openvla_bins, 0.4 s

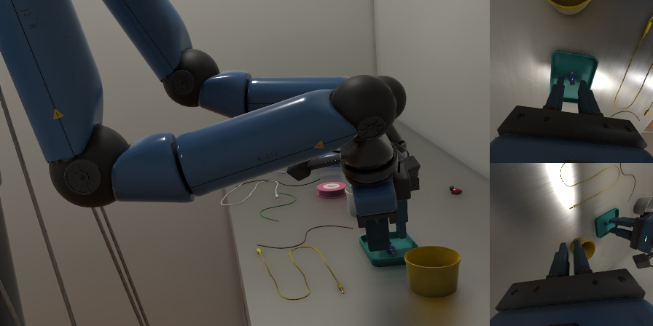R 179 98 932, 20 72 67, 0 -68 73, 14. L 241 114 1153, 10 97 24, -99 11 -1, 28. Base. Camera 473, -10 -96 -26

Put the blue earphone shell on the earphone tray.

128 128 128 128 128 128 38 123 78 114 128 128 130 164 128 128 128
